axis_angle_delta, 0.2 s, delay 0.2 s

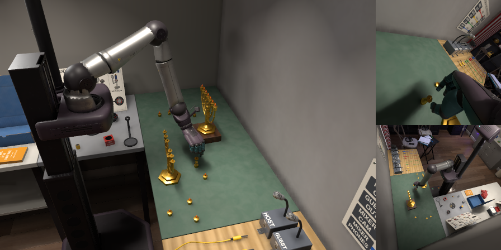R 513 -3 97, 0 0 -100, 49 -87 0, 18, tips 15 24 124, 15 70 126, 6 43 74, -10 40 66, -21 39 59. Base. Camera 205 -1037 1024, 20 79 -58, 97 -24 0

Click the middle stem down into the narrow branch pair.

position: 0.0 0.0 -1.6; rotation: -0.90 -0.43 0.01 0.1; gripper: 1.8; thumb: 0.0 -0.1 0.0; index: 0.0 0.0 0.0; middle: -0.1 0.0 0.0; ring: 0.0 -0.1 -0.1; little: 0.0 0.1 0.0
